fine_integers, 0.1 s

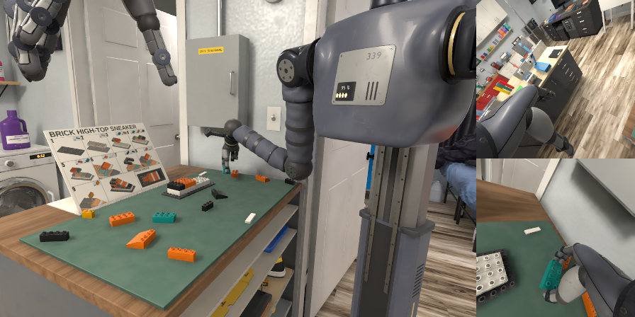R 47 -667 74, 1 -3 -100, -45 -89 2, 60, tips 15 10 125, 24 84 125, 7 85 126, -10 40 59, -21 40 53. L 607 54 398, 0 0 -100, -100 0 0, 96, tips 15 12 123, 21 -106 124, 4 -106 125, -13 -107 122, -28 -104 102. Base. Camera 651 352 371, -54 -82 -21, -84 54 2
4675,-66701,7440,30255,-7270,298,5987,1482,972,12457,2388,8434,12544,651,8484,12561,-998,4041,5928,-2149,4018,5322,60693,5356,39794,22216,-22205,-8,9600,1510,1198,12309,2107,-10566,12423,400,-10620,12530,-1251,-10689,12155,-2812,-10439,10221,0,0,0

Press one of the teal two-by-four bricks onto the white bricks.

10517,-66275,7703,30997,-2101,748,4467,1575,1666,12442,2359,7993,12540,643,8125,12530,-1013,4100,5820,-2102,4013,5306,60650,5345,39780,22216,-22206,-2,9600,1510,1198,12309,2107,-10566,12423,400,-10620,12530,-1251,-10689,12155,-2812,-10439,10221,-17,-1,-1
